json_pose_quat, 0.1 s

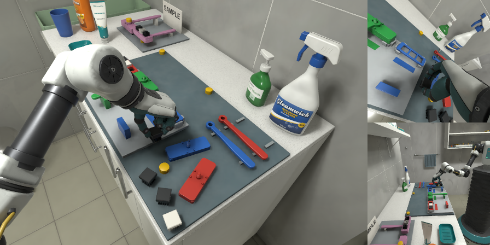R 553 -311 77, -7 0 -100, 79 -61 -5, 23, tips 15 28 124, 24 65 125, 5 66 125, -10 42 56, -22 42 51. Base. Camera 223 -492 485, 66 22 -71, 36 -93 4
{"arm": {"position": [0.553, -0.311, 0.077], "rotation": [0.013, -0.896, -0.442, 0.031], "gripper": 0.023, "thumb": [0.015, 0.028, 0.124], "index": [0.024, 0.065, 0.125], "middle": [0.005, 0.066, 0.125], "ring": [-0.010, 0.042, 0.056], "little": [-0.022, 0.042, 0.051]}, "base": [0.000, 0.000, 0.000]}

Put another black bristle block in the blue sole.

{"arm": {"position": [0.605, -0.313, 0.087], "rotation": [0.021, -0.889, -0.453, 0.061], "gripper": 0.008, "thumb": [0.019, 0.060, 0.111], "index": [0.022, 0.050, 0.120], "middle": [0.005, 0.051, 0.118], "ring": [-0.011, 0.042, 0.056], "little": [-0.021, 0.041, 0.051]}}
